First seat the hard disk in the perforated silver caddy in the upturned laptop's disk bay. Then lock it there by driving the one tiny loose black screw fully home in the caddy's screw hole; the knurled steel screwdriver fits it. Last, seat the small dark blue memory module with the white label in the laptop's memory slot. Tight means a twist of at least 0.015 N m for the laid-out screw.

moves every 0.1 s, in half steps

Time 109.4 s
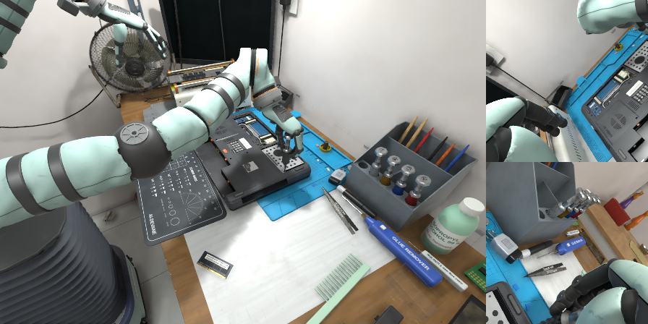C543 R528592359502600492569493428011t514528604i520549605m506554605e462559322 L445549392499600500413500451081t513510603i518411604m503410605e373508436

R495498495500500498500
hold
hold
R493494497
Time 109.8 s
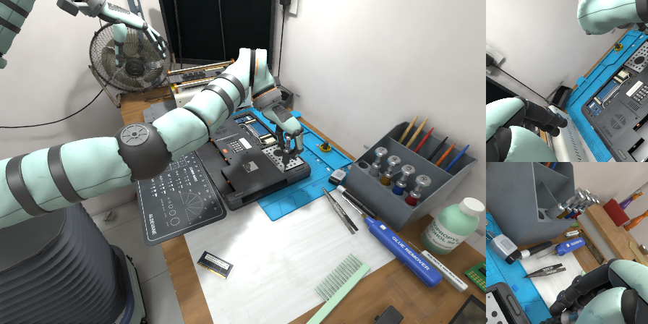C543 R528592359503600492569492428011t514528604i520549605m506554605e462559322 L445549392499600500413500451081t513510603i518411604m503410605e373508436

R495490497500498500500
R495486497500470500500
R491484498500432500500
R491490494500412500500
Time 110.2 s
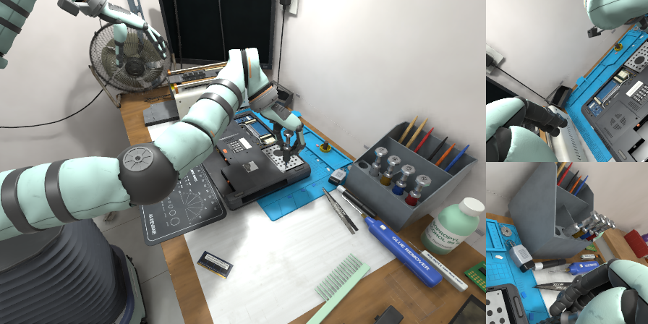C543 R528590359506600493589492455011t514528604i520549605m506554605e466561311 L445549392500600500413500451081t513510603i518411604m503410605e373508436

R491494496500404500500
R491496498500400502500e510512402
R493496497500398502500
R495494497502400500500
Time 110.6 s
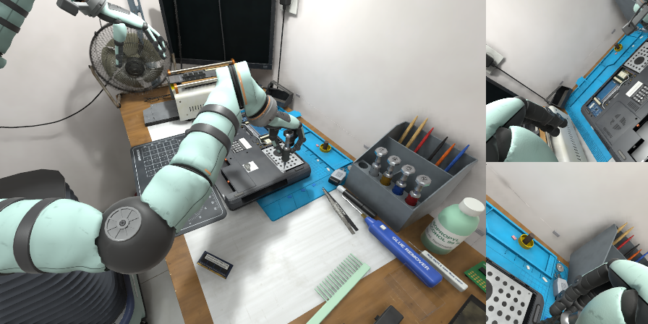C543 R527590359508600498596493528011t514528604i520549605m506554605e468564289 L445549392499600500413500451081t513510603i518411604m503410605e373508436

R495496497502400500500
R497496496502398502500
R500494498502400502500
R500494498502400500500
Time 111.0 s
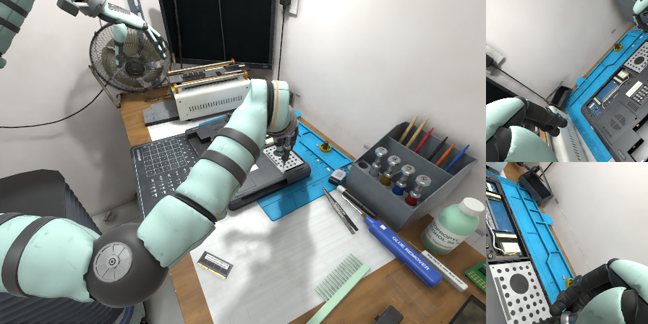C543 R527590358506600504549493587011t514528604i520549605m506554605e468568281 L445549392499600500413500451081t513510603i518411604m503410605e373508436

R500496498502400500500
R498496500502428500500
R494496501502468500500
hold
